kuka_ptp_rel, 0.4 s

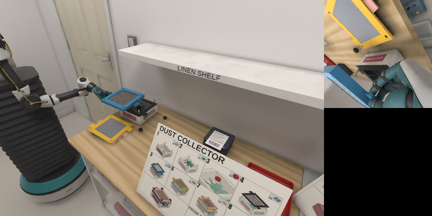R joints 3 13 88 -57 -65 -103, 442 -487 156, 45 -83 32, 9 -31 -95, 2, tips 16 39 124, 23 56 124, 6 55 124, -10 43 56, -22 41 51. Torso joints 376. Base. Camera 81 -1375 647, 56 62 -55, 74 -67 -1

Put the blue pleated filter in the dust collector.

PTP_REL {A1 13.36, A2 -2.44, A3 -18.33, A4 -4.12, A5 3.39, A6 4.43}
GRIP(0.0)
